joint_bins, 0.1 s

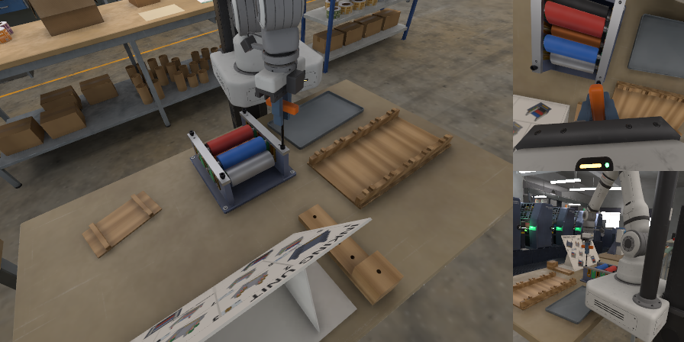R joints 11 14 128 0 38 139, 441 -77 200, 0 0 -100, -50 86 0, 17. Torso joints 603. Base. Camera 893 -272 552, -66 17 -73, 35 93 -9

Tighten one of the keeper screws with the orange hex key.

128 128 127 128 129 85 0 128 128 128 128
